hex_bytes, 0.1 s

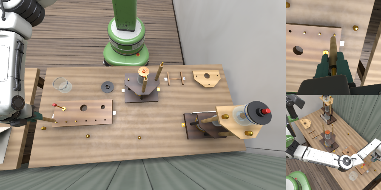R -444 616 83, 0 100 0, -95 0 -32, 17. Base. Camera 1541, 6 95 31, 100 -7 0

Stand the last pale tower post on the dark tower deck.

800800800800800800FFF79E879800
